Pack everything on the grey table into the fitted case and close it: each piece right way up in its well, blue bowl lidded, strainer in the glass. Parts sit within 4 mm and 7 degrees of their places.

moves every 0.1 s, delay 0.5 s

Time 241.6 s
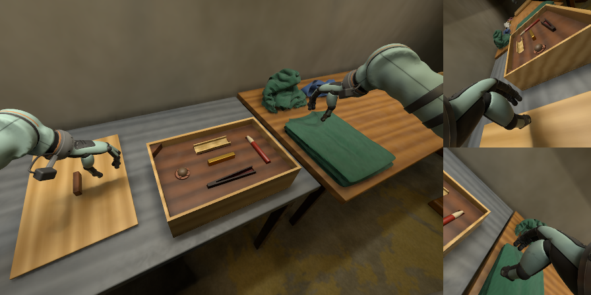C546 R578579368500600500471500596045t513510605i518568605m503569606e621554283 L424607326502600497432499427030t513482605i517439606m503439605e382575243 E483533

L489503498
hold
hold
hold
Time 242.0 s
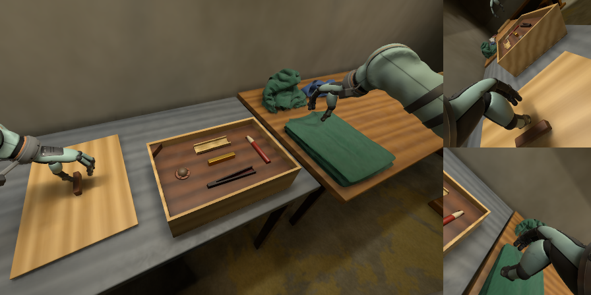C546 R578579368500600500471500596045t513510605i518568605m503569606e621554283 L404615325502600499415501447030t513482605i517439606m503439605e383577243 E483533

hold
hold
hold
L501498500
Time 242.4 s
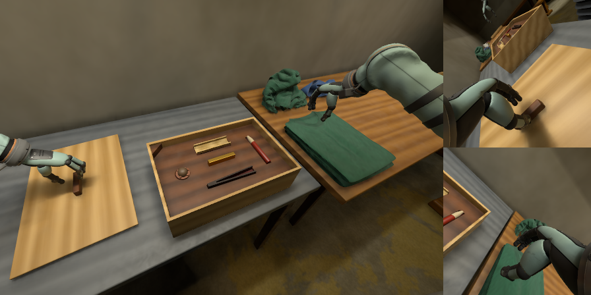C546 R578579368500600500471500596045t513510605i518568605m503569606e621554283 L400616325500600500412500452030t513482605i517439606m503439605e383577244 E483533

R501498498
hold
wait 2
L498504501501501499500
L495510503501502499500t500497500i500504500m500502500
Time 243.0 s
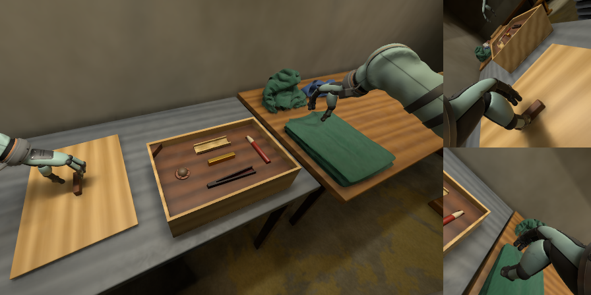C546 R578579368500600500471500596045t513510605i518568605m503569606e621553283 L401616325500600500412499452030t513482605i517439606m503439605e383576244 E483533

L496513503i500503499m500501500
L498514502t501490498i500507498m500503499
L499512500t500498500i500502500m500503500
L500509498t500494499i500504500m500502500
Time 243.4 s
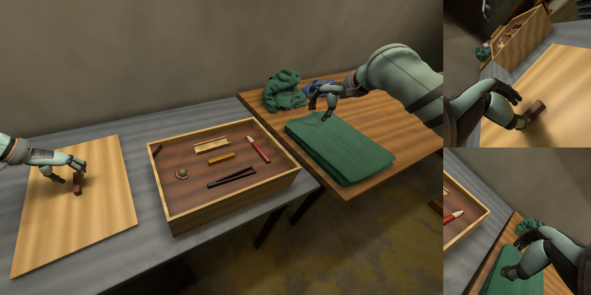C546 R578579368500600500471500596045t513510605i518568605m503569606e621553283 L400617326500600500412500452030t513482605i517439606m503439605e383577245 E483533

L500505498t500503501i500499501
Lm500501500
Li500498500
Lt500497500i500503500m500502500
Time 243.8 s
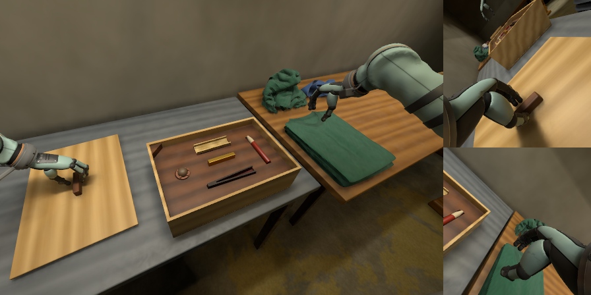C546 R578579367500600500471500596045t513510605i518568605m503569606e621553283 L399624327501600500412501453019t513475604i517445604m503442605e386580246 E483533

Lt500494500i500505500m500504501
hold
L500498499500501500500t500495500i500500499m500505500
Lt500495500m500501500
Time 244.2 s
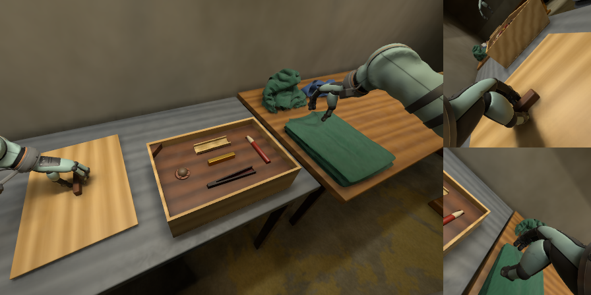C546 R578579368500600500471500596045t513510605i518568605m503569606e621553283 L399625327500600500412501453021t513478605i517444605m503443605e386580246 E483533

Lt500493497i500507498m500503498
Lt501485494i500512497m500505497
Lt502480491i499516495m500508496
L500497498
